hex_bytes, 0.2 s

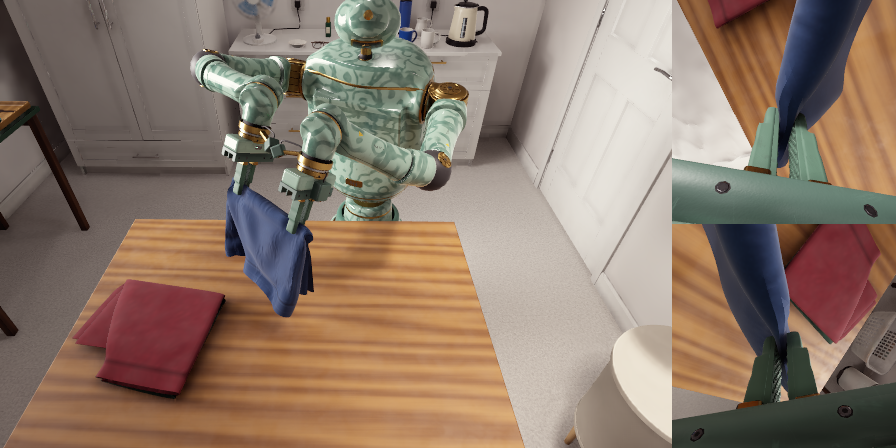R -215 569 804, -29 91 -30, -61 -41 -67, 8. L -82 573 677, -30 91 -29, 61 41 68, 10. Base. Camera 866, 0 64 77, 100 0 0

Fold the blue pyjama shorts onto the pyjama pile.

80E8D084B7B785875EF577FC7C68178437C274BF37800800800
